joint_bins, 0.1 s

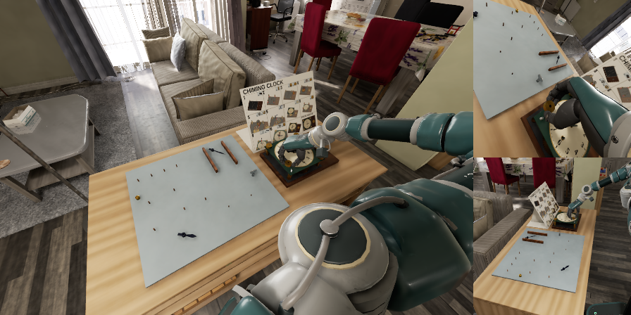R joints 68 123 -100 107 129 -31 -55, 255 -537 125, -1 1 -100, 98 19 0, 18, tips 15 30 124, 24 65 125, 6 62 125, -10 42 56, -22 42 51. Torso joints 653. Base. Head -49 47. Camera 102 -66 644, 45 -51 -73, -75 -66 0

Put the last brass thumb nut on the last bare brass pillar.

132 127 122 125 130 128 122 9 128 128 128 128 128 128 128 128 128 128 128 128 128 128 128 128 128 128 128 128 128
